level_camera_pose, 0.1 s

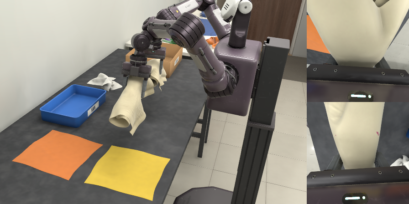R 33 623 1569, 0 100 1, -99 0 14, 64. L -46 601 1256, -9 97 -24, 98 3 -21, 67. Base. Camera 845, 3 45 89, 100 -6 0
R508656642500600501401500514064 L488650564491597476598503479067 B500500500

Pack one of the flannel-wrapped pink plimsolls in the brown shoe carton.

R508656642500600501401500514055 L488650564491597476598503479057 B504492498
